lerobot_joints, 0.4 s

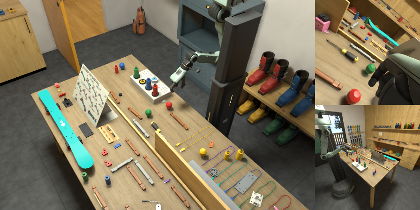R joints -84 -27 138 4 -74 -6, 81 299 1004, 0 0 -100, 0 100 0, 40, tips 19 15 141, 19 97 142, 8 52 90, -14 49 80. Torso joints 812. Base. Camera -1055 1214 2298, 59 -38 -71, -55 -84 0
{"j1.pos": -83.5, "j2.pos": -27.4, "j3.pos": 138.4, "j4.pos": 3.9, "j5.pos": -74.3, "j6.pos": -6.1, "grip.pos": 35, "thumb_x.pos": 19.3, "thumb_y.pos": 15.1, "thumb_z.pos": 141.0, "index_x.pos": 19.5, "index_y.pos": 97.0, "index_z.pos": 142.3, "middle_x.pos": 7.9, "middle_y.pos": 52.3, "middle_z.pos": 89.7, "ring_x.pos": -13.5, "ring_y.pos": 48.6, "ring_z.pos": 79.7, "t1.pos": 812.1, "forward.pos": 0.0, "left.pos": 0.0, "turn_left.pos": 0.0}

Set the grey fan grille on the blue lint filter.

{"j1.pos": -83.1, "j2.pos": -27.5, "j3.pos": 138.4, "j4.pos": 4.3, "j5.pos": -74.3, "j6.pos": -6.5, "grip.pos": 35, "thumb_x.pos": 19.0, "thumb_y.pos": 15.1, "thumb_z.pos": 141.4, "index_x.pos": 19.5, "index_y.pos": 97.0, "index_z.pos": 142.4, "middle_x.pos": 7.9, "middle_y.pos": 52.5, "middle_z.pos": 89.1, "ring_x.pos": -13.5, "ring_y.pos": 48.6, "ring_z.pos": 79.5, "t1.pos": 812.1, "forward.pos": -93.0, "left.pos": -1.8, "turn_left.pos": 2.3}
